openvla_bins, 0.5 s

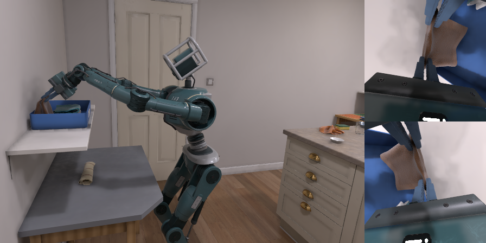R -657 -134 1232, -72 63 -30, -52 -77 -37, 8. L -629 -107 1149, -83 55 8, 53 76 38, 8. Base. Camera 1426, 4 -97 -24

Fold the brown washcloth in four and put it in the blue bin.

128 128 128 128 128 128 13 128 128 128 128 128 128 13 128 128 128
